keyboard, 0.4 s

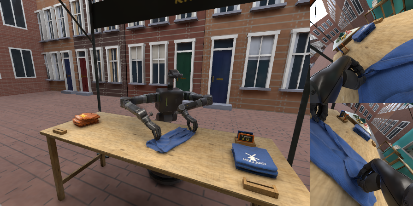R 17 505 1002, 16 98 -11, 81 -19 -56, 2, tips 15 40 123, 21 57 125, 4 58 125, -12 57 122, -28 59 109. L 330 515 1161, 10 97 -20, -71 21 68, 5, tips 16 -38 123, 21 -58 125, 4 -59 125, -12 -58 121, -28 -59 109. Base. Camera 545, 0 22 98, 100 0 0

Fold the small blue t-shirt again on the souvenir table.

R> a4 r2 w5 z21 thumb 0 -6 1 index 0 6 1 middle 0 6 0 ring 0 6 0 little 0 6 0 L> a13 r2 w13 i3 j3 z17 thumb 0 4 0 index 0 -4 0 middle 0 -4 0 ring 0 -5 0 little 1 -8 0
